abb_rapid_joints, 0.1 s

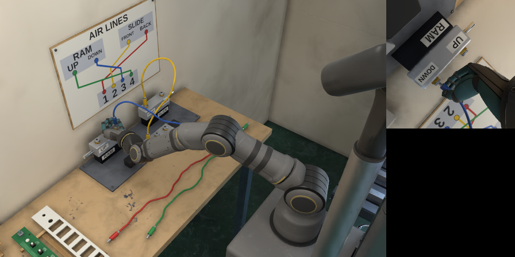R joints -19 57 -6 75 41 -42 -112, 738 61 980, 67 -74 -9, 74 67 -2, 8, tips 11 27 104, 17 47 106, 4 48 105. Torso joints 558. Base. Camera -116 695 1900, 46 -57 -68, -78 -62 0
MoveAbsJ [-18.8,57.2,-5.9,74.6,40.8,-41.6,-112.5], vmax, fine, tool0;
g_MoveTo 7.8;
Set_thumb [11.3,27.5,104.2];
Set_index [17.4,47.4,105.6];
Set_middle [3.7,48.3,104.9];
Set_torso [558.0];
Set_base [0.0,0.0,0.0];

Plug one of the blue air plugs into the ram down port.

MoveAbsJ [-18.3,59.9,-5.1,74.1,38.3,-45.8,-106.6], vmax, fine, tool0;
g_MoveTo 0.0;
Set_thumb [15.2,58.1,89.3];
Set_index [15.8,25.6,93.5];
Set_middle [3.9,39.7,101.2];
Set_base [0.0,-0.1,0.0];
